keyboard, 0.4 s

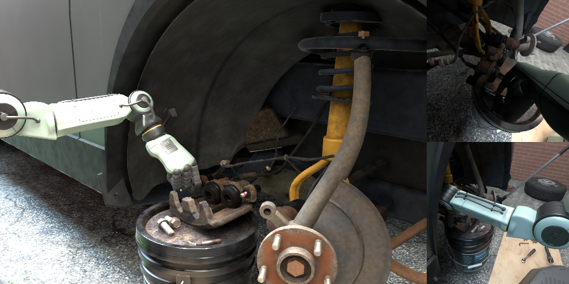R -74 418 1111, 13 96 24, 67 10 -74, 0, tips 22 46 128, 24 70 131, 8 54 76, -13 52 67. Camera 833, 0 25 97, 100 -1 0

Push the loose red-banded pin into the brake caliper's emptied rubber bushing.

> d4 r1 w3
